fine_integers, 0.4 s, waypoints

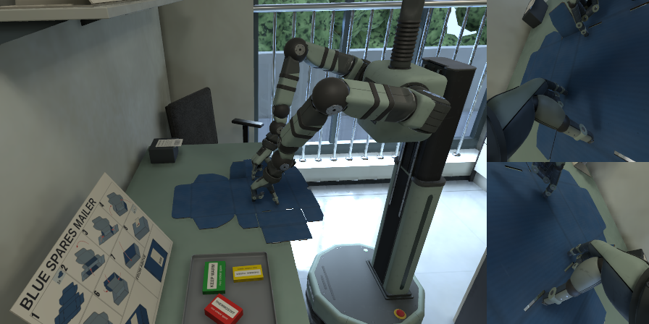R 482 -93 19, -13 -4 -99, 93 33 -13, 58, tips 12 -11 103, 14 83 105, 5 37 62, -9 34 55. L 495 92 20, -14 8 -99, -85 50 16, 58, tips 12 11 103, 12 -82 105, 5 -36 62, -8 -33 56. Base. Camera 600 1021 693, -3 -88 -48, -100 5 -2
48199,-9267,1944,-17646,-24978,1638,5813,1249,-1077,10279,1439,8318,10523,538,3674,6245,-864,3379,5540,49513,9216,2019,15148,-26537,-2183,5758,1238,1083,10309,1216,-8220,10467,486,-3650,6240,-841,-3342,5572,0,0,0

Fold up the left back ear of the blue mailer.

47534,-9990,1297,-17970,-24503,2110,4305,1237,-1014,10356,1319,7474,10644,539,3682,6245,-870,3369,5596,49887,8684,1707,14556,-26784,-2427,5683,1237,1005,10345,1406,-8149,10505,483,-3638,6295,-848,-3294,5609,7,-4,0
